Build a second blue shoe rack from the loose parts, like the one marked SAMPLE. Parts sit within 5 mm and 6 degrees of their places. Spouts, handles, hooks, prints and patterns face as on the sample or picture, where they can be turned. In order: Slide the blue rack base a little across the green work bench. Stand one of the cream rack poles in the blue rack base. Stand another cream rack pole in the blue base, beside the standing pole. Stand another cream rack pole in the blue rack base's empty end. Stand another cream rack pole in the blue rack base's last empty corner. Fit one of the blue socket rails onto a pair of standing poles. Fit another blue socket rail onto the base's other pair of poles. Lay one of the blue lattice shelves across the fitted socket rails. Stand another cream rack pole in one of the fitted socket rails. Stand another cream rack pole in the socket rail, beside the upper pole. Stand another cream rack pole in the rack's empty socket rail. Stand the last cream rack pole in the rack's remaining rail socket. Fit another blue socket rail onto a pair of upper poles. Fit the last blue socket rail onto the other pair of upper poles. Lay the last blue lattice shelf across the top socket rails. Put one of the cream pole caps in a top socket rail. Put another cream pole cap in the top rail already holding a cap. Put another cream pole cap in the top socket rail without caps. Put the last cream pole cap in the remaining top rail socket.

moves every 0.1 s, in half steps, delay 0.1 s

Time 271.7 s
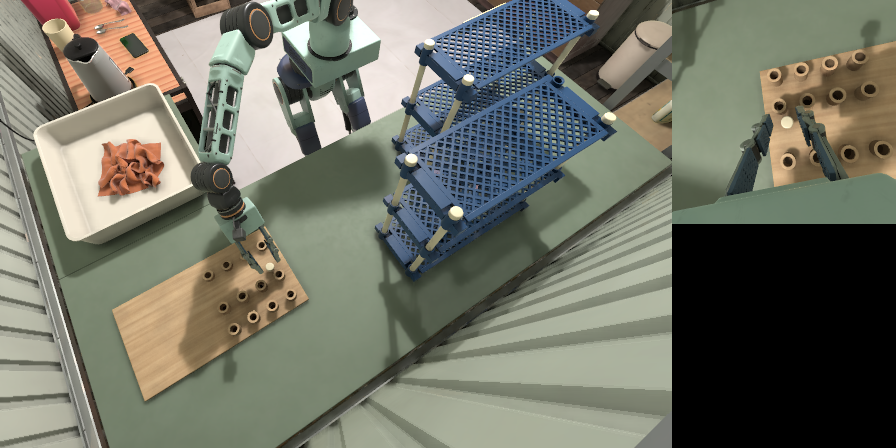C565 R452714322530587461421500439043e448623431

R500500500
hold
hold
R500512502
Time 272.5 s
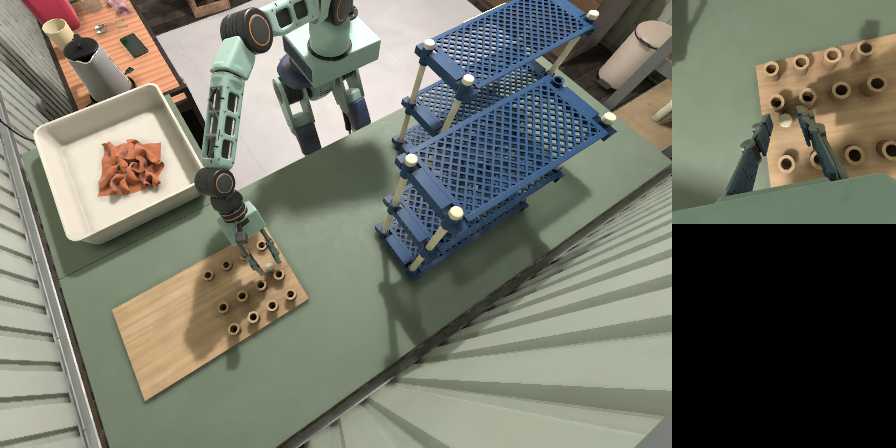C565 R452720323530587461421500439043e447626430

R500514500
hold
R500502500
R500500500500500500460
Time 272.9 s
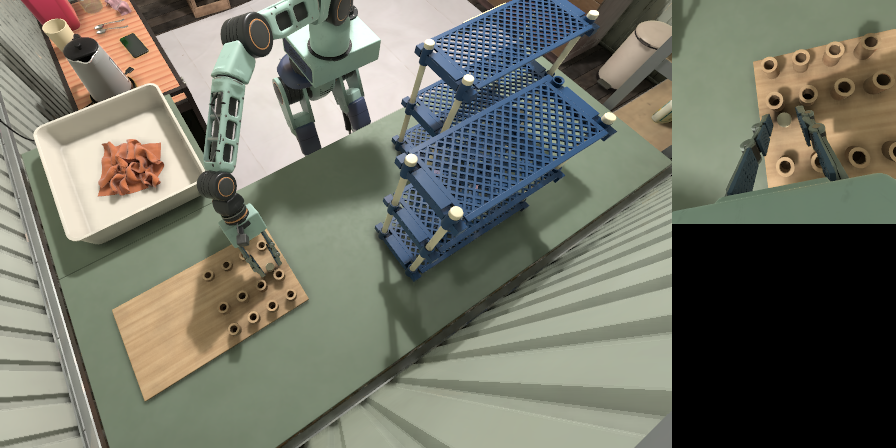C565 R452722323530587460420500439043e447628430

R500500500500500500460
R500498500500500500460
hold
R502500500
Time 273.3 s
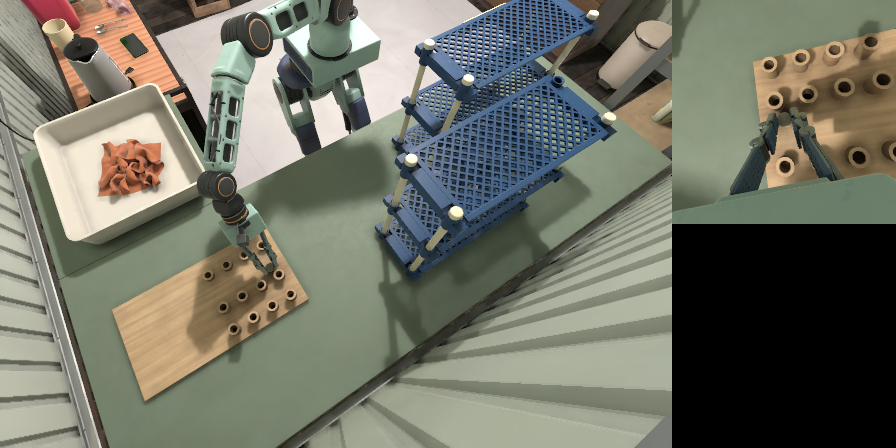C565 R452722323530587460420500439023e447628430

hold
hold
hold
R500486500
R502466502
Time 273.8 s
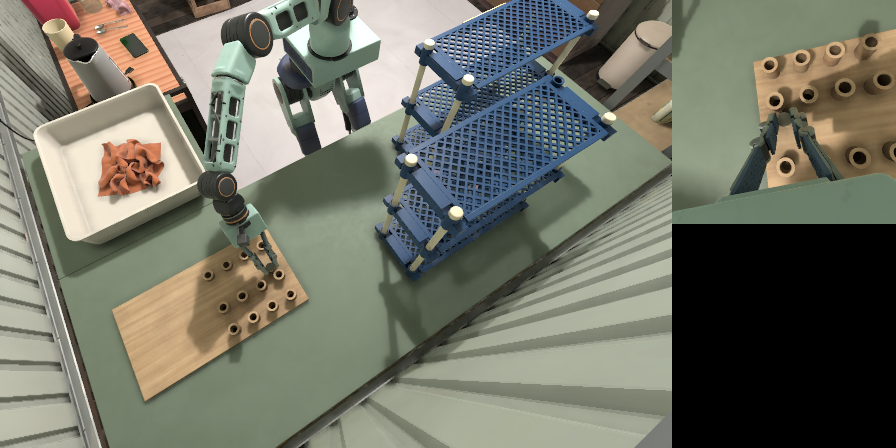C565 R452722322530587460420500439022e447628430

R511442504
R524426505e506450517
R540414508
R553412509500498500500
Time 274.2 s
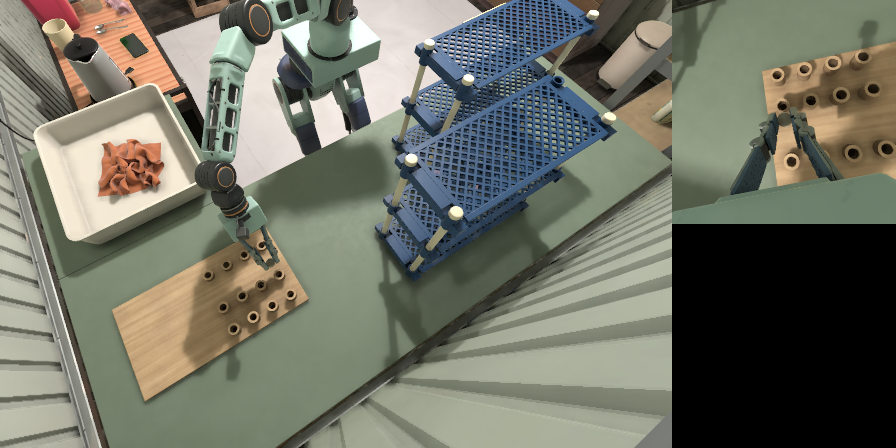C565 R454713323530587460420500439022e448620432

R562412511
R562416513502498500500
R560416512
R564414513
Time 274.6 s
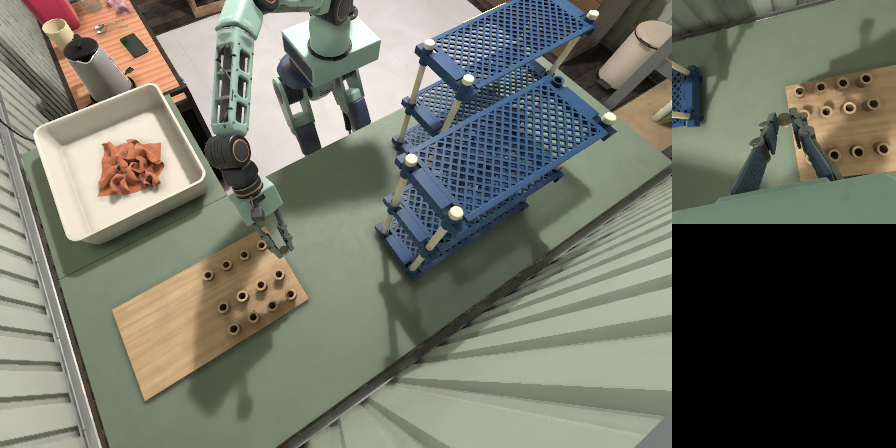C565 R467692326530587460421499439022e454605437

R566416513
R564416513500498500500
R562416511
R562416513
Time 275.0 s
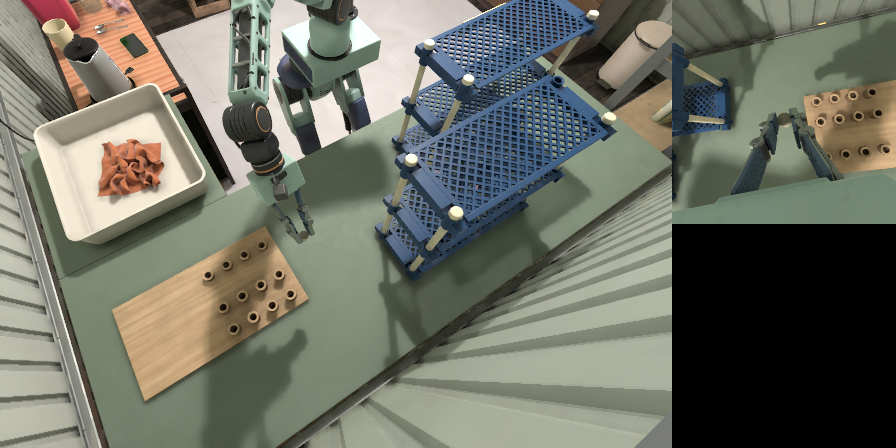C565 R481673328530587460421499438022e462593442

R564416513502498498500
R564418511
R564418511500498500500
R566418515
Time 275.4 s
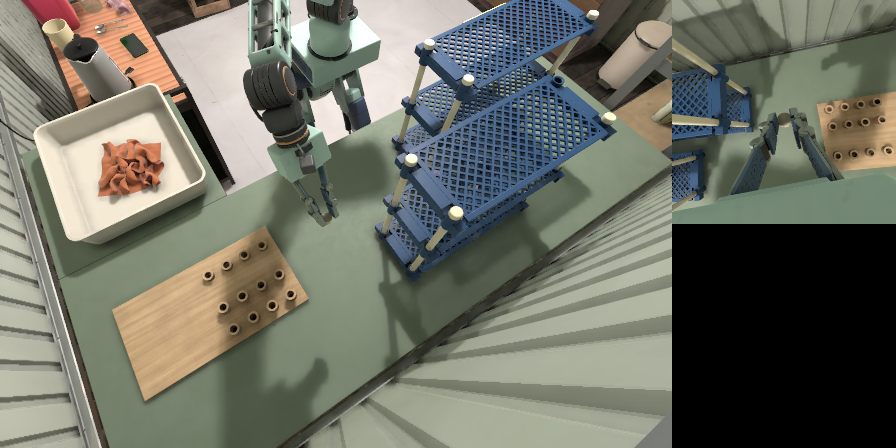C565 R495654331531587461422500438022e470586446

R569420516500498500500
R569424518
R572430520
R574432523
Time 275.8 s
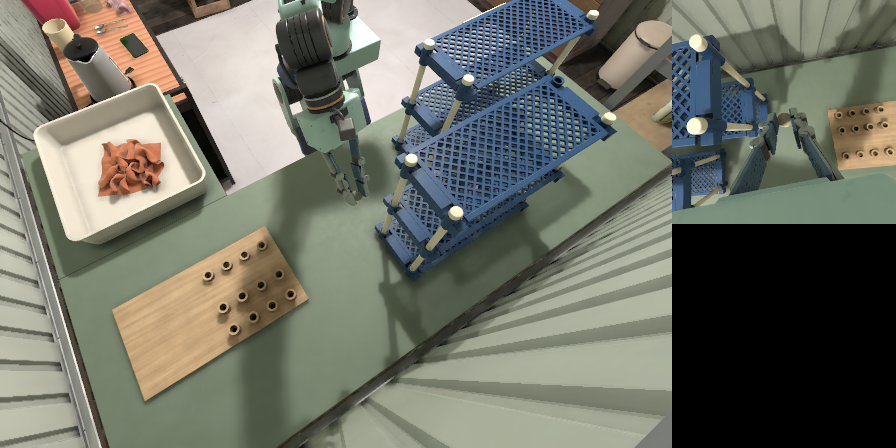C565 R511636335531587461422500437022e479581449

R581438526500498498500
R584444529
R587450533500498500500
R592456538
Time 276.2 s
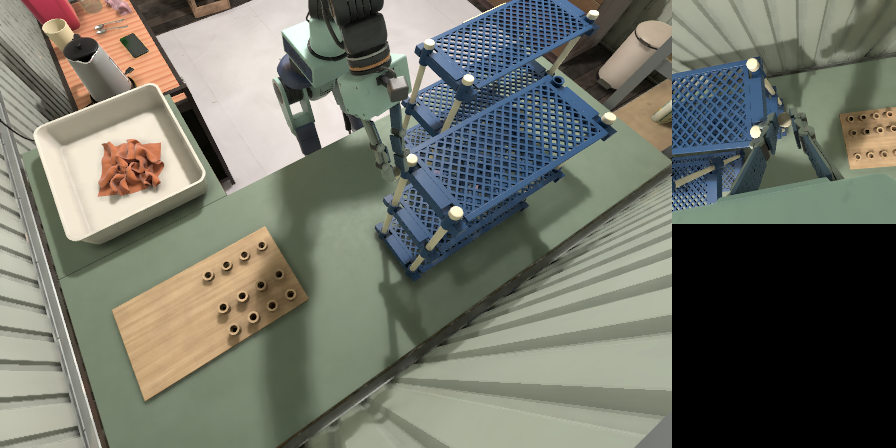C565 R526624340532587461423500436022e487578452

R593470542
R595480543500498498500
R594488548e524488517
R592494550
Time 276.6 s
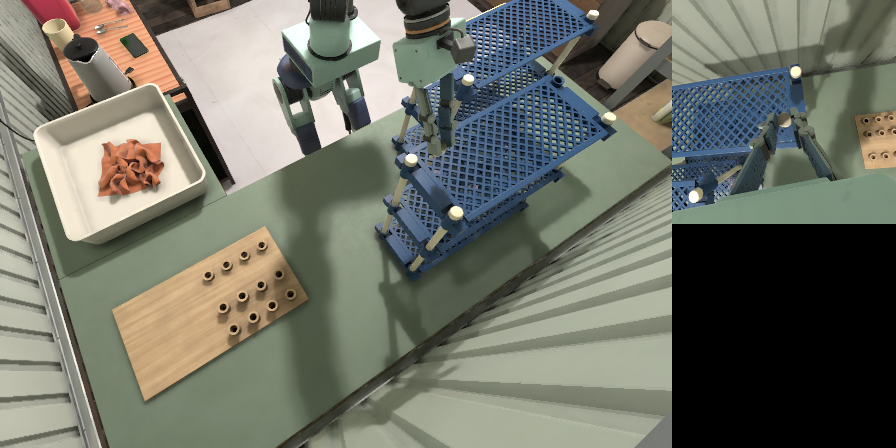C565 R549615350532587462424500436022e495575456

R591498552502498500500
R592500556
R588500557500498500500
R588500559
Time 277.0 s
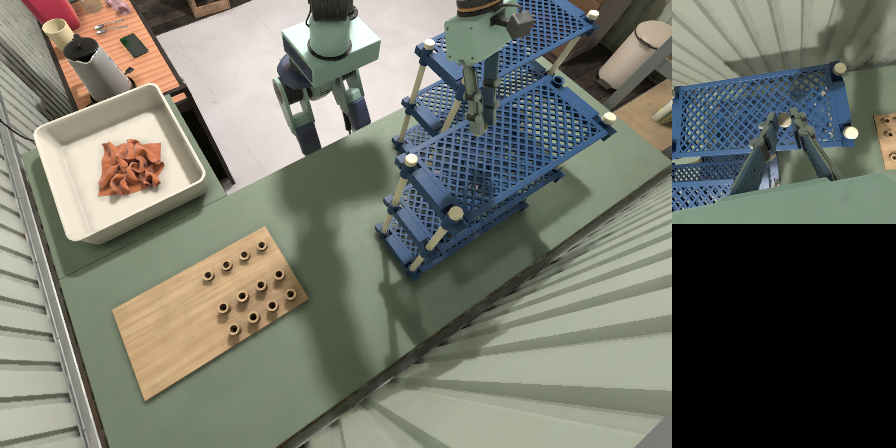C565 R569614361532587463424500435022e501573461

R586500559
R587502563
R583502566500498500500
R582502567
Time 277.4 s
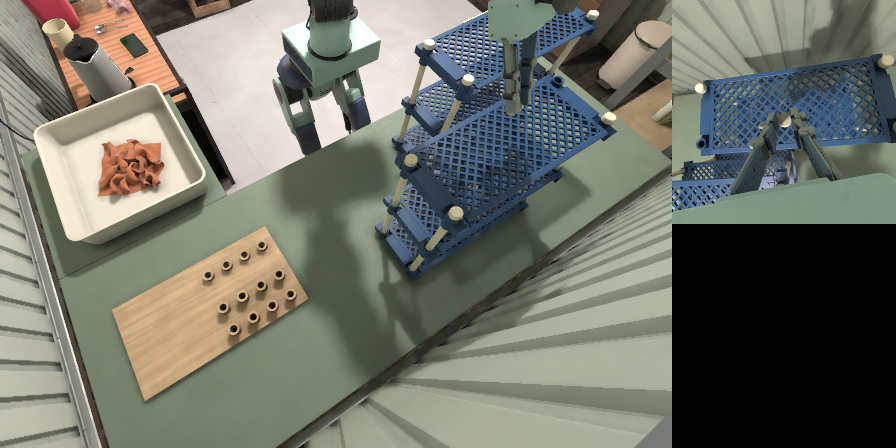C565 R589614375533587462424500435022e508571465

R584504568
R582504569502498498500
R580504569
R578508567500498500500
